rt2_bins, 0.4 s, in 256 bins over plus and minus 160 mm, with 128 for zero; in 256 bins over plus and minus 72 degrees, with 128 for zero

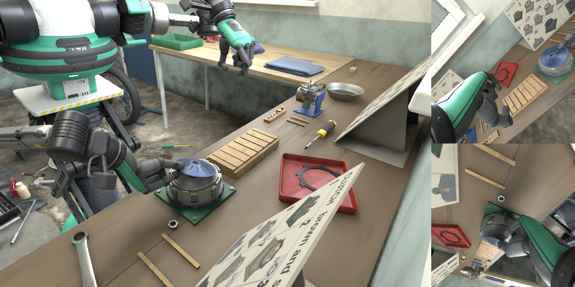R 516 32 100, 24 96 -16, -12 -14 -98, 0, tips 16 42 124, 16 54 125, 7 45 63, -10 43 56, -22 42 51. L 445 302 227, 1 -1 -100, -99 17 -1, 26, tips 16 -18 106, 16 -75 107, 6 -43 74, -10 -41 66, -22 -39 59. Base. Camera 858 -232 436, -56 63 -54, 75 67 0

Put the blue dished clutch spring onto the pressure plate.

0 127 127 122 124 128 129 255 128 128 128 128 128 128 128 128 128 128 128 128 128 128 128 128 128 128 128 128 128 186 128 128 128 128 128 128 128 128 128 128 128 128 128 128 128 128 128 128
